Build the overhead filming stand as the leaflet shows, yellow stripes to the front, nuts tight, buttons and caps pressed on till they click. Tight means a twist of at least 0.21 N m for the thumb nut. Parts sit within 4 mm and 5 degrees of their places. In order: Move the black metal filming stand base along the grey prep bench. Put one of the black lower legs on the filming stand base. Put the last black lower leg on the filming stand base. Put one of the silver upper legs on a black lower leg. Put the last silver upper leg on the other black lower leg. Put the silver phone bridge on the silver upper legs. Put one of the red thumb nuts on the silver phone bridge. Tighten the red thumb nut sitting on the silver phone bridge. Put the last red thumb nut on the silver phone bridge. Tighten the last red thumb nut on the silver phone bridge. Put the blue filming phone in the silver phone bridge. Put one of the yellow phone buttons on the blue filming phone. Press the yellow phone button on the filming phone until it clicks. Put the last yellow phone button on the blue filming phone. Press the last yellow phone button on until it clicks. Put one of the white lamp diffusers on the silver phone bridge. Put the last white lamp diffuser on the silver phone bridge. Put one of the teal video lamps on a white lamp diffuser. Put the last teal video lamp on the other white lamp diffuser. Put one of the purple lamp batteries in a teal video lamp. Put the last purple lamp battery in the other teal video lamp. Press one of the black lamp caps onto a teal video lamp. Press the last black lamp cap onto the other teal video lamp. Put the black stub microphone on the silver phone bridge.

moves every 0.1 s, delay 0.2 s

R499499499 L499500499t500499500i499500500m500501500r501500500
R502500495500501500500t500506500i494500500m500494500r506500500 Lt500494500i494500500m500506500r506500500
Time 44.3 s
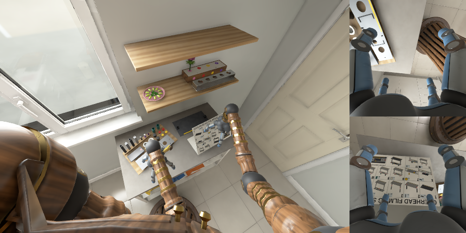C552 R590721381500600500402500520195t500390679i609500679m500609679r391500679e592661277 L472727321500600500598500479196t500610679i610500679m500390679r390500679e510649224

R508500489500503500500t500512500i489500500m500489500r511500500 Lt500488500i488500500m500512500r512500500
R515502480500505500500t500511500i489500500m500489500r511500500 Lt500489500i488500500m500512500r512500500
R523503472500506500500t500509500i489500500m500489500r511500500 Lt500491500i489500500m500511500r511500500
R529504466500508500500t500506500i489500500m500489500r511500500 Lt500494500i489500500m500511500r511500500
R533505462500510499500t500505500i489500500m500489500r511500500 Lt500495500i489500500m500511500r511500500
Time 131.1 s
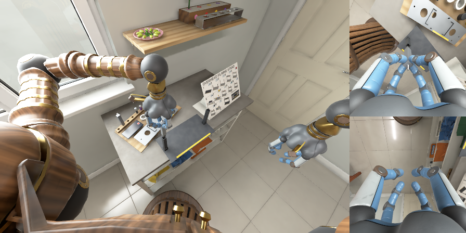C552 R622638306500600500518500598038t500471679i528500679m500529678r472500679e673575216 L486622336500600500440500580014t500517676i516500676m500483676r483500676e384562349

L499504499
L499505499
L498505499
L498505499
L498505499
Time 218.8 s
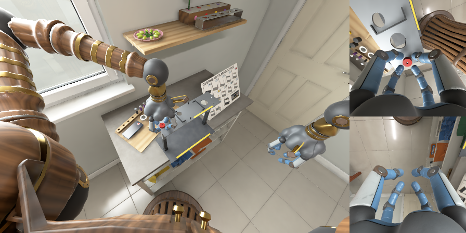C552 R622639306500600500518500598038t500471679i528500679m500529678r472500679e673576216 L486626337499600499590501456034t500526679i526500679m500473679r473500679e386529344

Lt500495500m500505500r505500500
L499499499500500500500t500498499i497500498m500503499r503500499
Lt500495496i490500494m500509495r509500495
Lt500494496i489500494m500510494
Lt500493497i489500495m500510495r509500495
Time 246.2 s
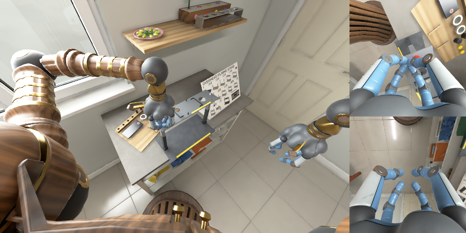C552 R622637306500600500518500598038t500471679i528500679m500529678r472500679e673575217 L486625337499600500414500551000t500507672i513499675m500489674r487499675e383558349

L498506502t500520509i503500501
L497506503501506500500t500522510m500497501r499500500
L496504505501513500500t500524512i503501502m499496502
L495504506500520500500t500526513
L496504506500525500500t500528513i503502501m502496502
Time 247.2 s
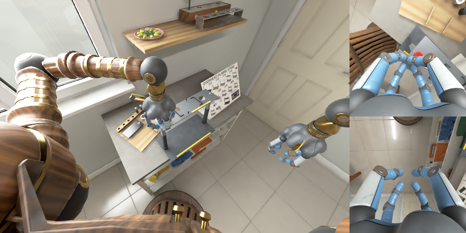C552 R622637307500600500518500598038t500471679i528500679m500529678r472500679e674575218 L486623336500600500457500590012t500513676i520501679m499481679r481500679e383562350

L501504509500529500500t500534512
L501504509500529499500t500535512m501498501
L501504508500529499500t500536512
L501504508500529500500t500537512m499502499
L499502505500528500500
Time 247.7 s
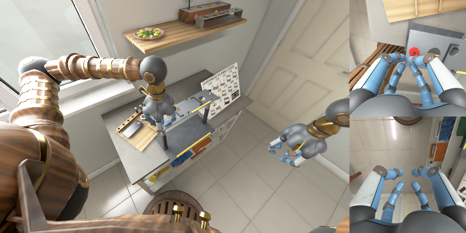C552 R622637307500600500518500598038t500471679i528500679m500529678r472500679e674575218 L486623336500600500504500600019t500516678i520500679m502478680r481500679e383564350

L497502501500528499500t500506501m496506497
L497503499500528500500t500493498i501505500m499503499
L498503498500528500500t500485496
L500502499500529500500t500481495
L500502500500529500500t500483495i503508502
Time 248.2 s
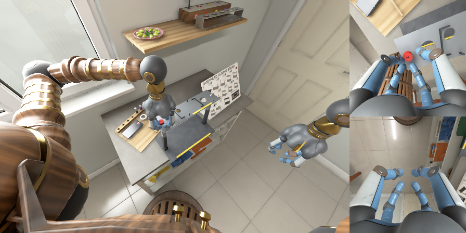C552 R622637306500600500518500598038t500471679i528500679m500529678r472500679e674575216 L486624337501600500558499582039t500539685i517492677m500481679r481500679e383568349

L500503501500528500500t500487496i504510502
L500503501500528500500t500492497i504512502
L501502501500529500500t500495498i505515503
L502502501500529500500i506517504
L503503501500529500500i508519505
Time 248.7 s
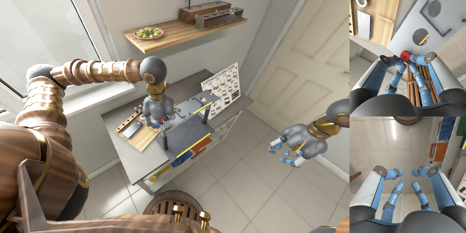C552 R622637306500600500518500598038t500471679i528500679m500529678r472500679e674575216 L485624337500600500589500546020t500520680i516488676m500481679r481500679e384571349

L503503502500529499500t500501500i510521506m501500500
L504502502500527499500i513523507
L504502502500518499500i516525508
Lt500499500i520526509
L505501503500502499500i523528510
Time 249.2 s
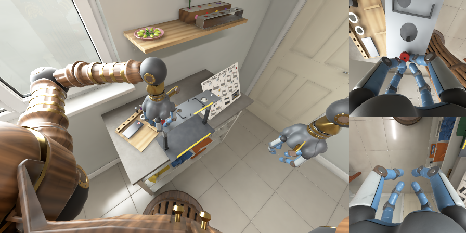C552 R622637307500600500518500598038t500471679i528500679m500529678r472500679e674575217 L485624336499600500600501496021t500520679i508489673m497480680r481500679e385574349

Li526529510
L501500500500500500500t500498499i528530511
Li530532511
Li531530510
L505501502i532531509
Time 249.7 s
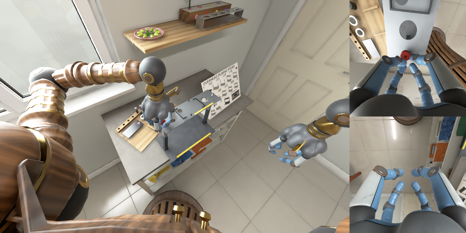C552 R622637307500600500518500598038t500471679i528500679m500529678r472500679e674575217 L484624336499600499600501495021t500520680i510495674m499480680r481500679e384574349

Lt500498498i535532509m500500499r499500500
Lt500505498i543533508m500494499r493500500
Lt500512499i551532506m500488500r488500500
Lt500515499i556531505m500487500r488500500
Lt500509501i556531505
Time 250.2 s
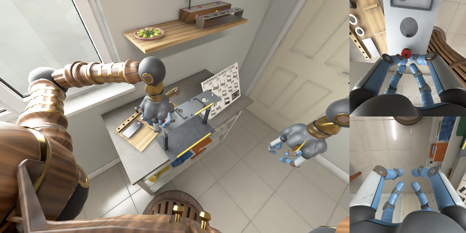C552 R622637307500600500518500598038t500471679i528500679m500529678r472500679e675575217 L484624335499600499600501495025t500522678i513499675m500478678r478500678e384574349

Lt500503501
Lt500499501i513506501
L504498500500496499500i478481500r499500500e501490501
L508496502500489499500i468478499e505476505
L507497503500477500500i474483497e506477506
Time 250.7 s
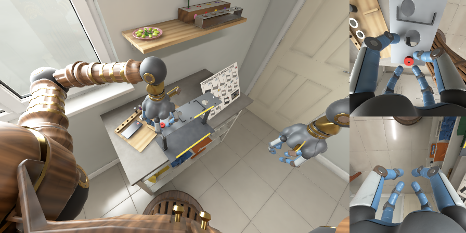C552 R621638306500600500518500598038t500471679i528500679m500529678r472500679e673575215 L485625336500600499600500498047t500533679i558520681m500467678r468500679e383572348

L503499501500463500500i487489498e502486503
L500499500501456499500
L499499500500454499500
L499499499500454499500
L498500498500454500500e500494500
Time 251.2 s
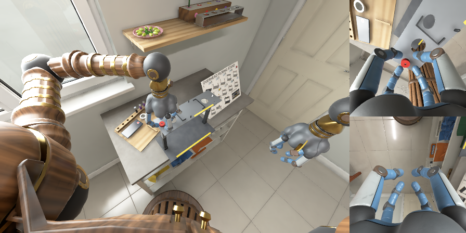C552 R622635306500600500518500598038t500471679i528500679m500529678r472500679e673574216 L488622338500600500580500561047t500533679i533500679m500467678r467500679e385562350

L498500499500454500500t500499500i499500500m500501500r501500500
L499500499500454500500i498500499r502500499e500492500
L499500499500454500500t500493497i489500496m500510496r511500496
L499499499500454500500t500499500i499500500m500501500r501500500e500493500
L499500499500454500500t500493497i491500496m500509496r509500496
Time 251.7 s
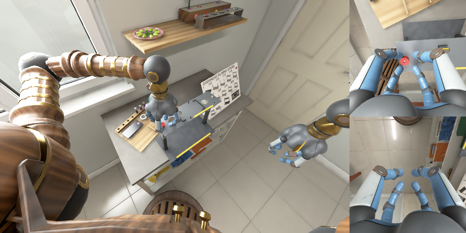C552 R622637306500600500518500598038t500471679i528500679m500529678r472500679e673575216 L488624338500600500504500600042t500531678i530500678m500469678r470500677e385560350

L499500499500454500500t500489495i484500492m500516492r516500492e501491500
L499499499500454500500t500486493i480500490m500519490r519500490
L499499499500456500500t500493497i488499494m501512495r510500496
L499501500500466499500t500511506i510496505m501490506r485500508e498495498
L499501500500478499500i513495506m500486507r482500509
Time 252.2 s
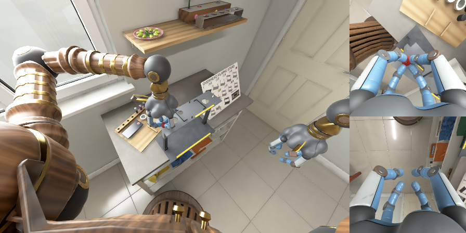C552 R622637306500600500518500598038t500471679i528500679m500529678r472500679e674575216 L488624338499600500432499573017t500517672i520505674m500481673r484500671e385556350

L499501500500489500500t500508505i513493506r487500507
L500502500t500495502i507497504m499495503r501500502
Lt500495500m499500500
Lt500495500r507500499
Lt500495499r507500499
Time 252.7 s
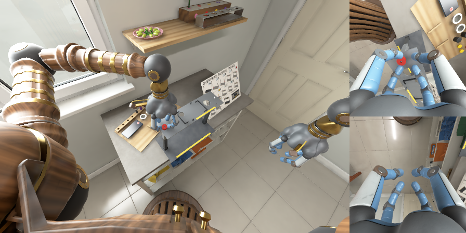C552 R622636306500600500518500598038t500471679i528500679m500529678r472500679e673574216 L488623338499600500414500551035t500524679i532501679m500469680r473500680e385554349

Lt500497499i494499498m500505498r505500498
Lt500490494i482499491m500517492r515500491
Lt500482488i469499482m500530483r527500481
Lt500477484i461498474m501538475r534500475
Lt500485490i469495480m505530480r522500484
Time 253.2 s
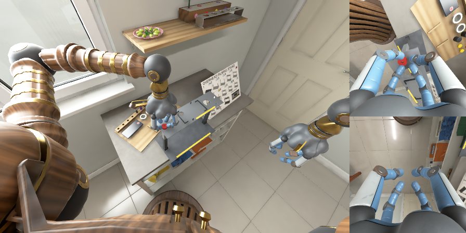C552 R622636306500600500518500598038t500471679i528500679m500529678r472500679e674574216 L488623338500600500414500551020t500515675i526504677m497476676r486500674e385554349

Lt500493495i477493486m506520487r515501490
Lt500494496i478492487m506519488r514502491
Lt500495497i480492488m506518489r513502492
hold
Lt500492495i476492485m506521486r516502489
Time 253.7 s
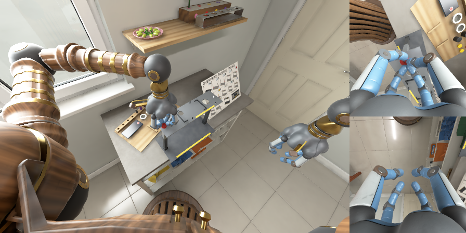C552 R622636306500600500518500598038t500471679i528500679m500529678r472500679e673574216 L488623338499600500414500551007t500509671i521508675m494482674r491498671e385554349

Lt500490493i472492482m506525483r520502486
L498501499t500487491i469492479m506528480r523502483
L495503497
L492505495
L493505496500506499500t500488491
L496504498500513500500
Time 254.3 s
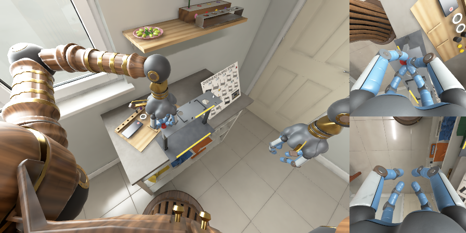C552 R622636306500600500518500598038t500471679i528500679m500529678r472500679e673574216 L487623337500600500414500551007t500508671i521509675m494482674r491498671e383554348

L497504498500520500500
L498503498500525500500
L497503498500521500500
L497503498500515500500i470493479
L498504498500512500500m509526481
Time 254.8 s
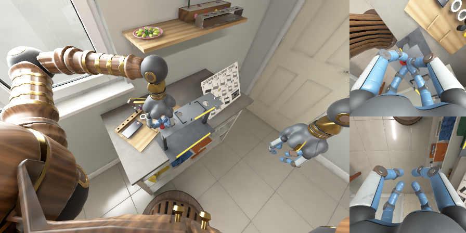C552 R622636306500600500518500598038t500471679i528500679m500529678r472500679e673574216 L486623337500600500433500574006t500508671i521506675m491483673r490499671e383557348

L498503497501511500500
L498503497501510500500
L499500500500498500500
L498500500
L498500499
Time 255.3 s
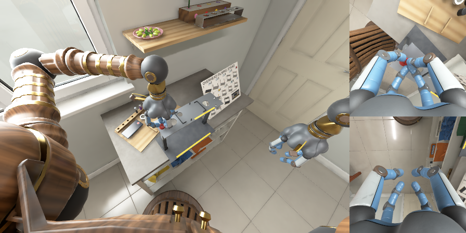C552 R622636306500600500518500598038t500471679i528500679m500529678r472500679e673574216 L486623337500600501448499585005t500509671i522503675m490484673r490500672e383557348

hold
hold
Lt500491493i472496482m510521485r520500485
Lt500496497i480496488m510514491r512500492
Lt500502500i488496493m511506496r504499497
Lt500506502i494496497m505499500r498499501
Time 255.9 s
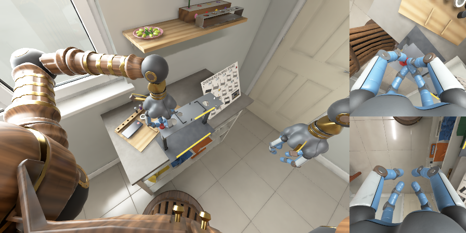C552 R622636306500600500518500598038t500471679i528500679m500529678r472500679e673574216 L486623337500600500443500582006t500510672i522504675m490484673r490499672e383557348

Lt500508502i497496498m505496500r494499502
Lt500513504i503497501m505491503r486499505
Lt500517505i510499504m505486505r479499507
Lt500515504i511500504m504486505r481500505
Lt500509502i510500503m506487505r488500503
